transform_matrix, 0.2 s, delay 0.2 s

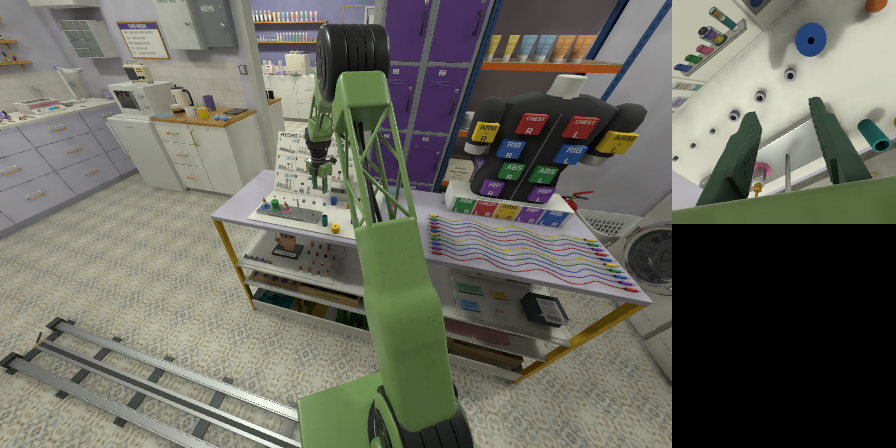R 911 0 945, 0 0 -100, -81 -59 0, 48. Base. Head -16 40. Camera 22 172 1495, 74 -21 -64, -27 -96 0
matrix: 0.593 -0.805 0.003 0.911 -0.805 -0.593 0.004 0.000 -0.001 -0.005 -1.000 0.945; gripper: 0.048
base: 0.000 0.000 0.000
head: -0.273 0.697

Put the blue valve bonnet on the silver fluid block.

matrix: 0.798 -0.602 0.002 0.909 -0.602 -0.798 0.001 -0.049 0.001 -0.002 -1.000 0.940
head: -0.274 0.697
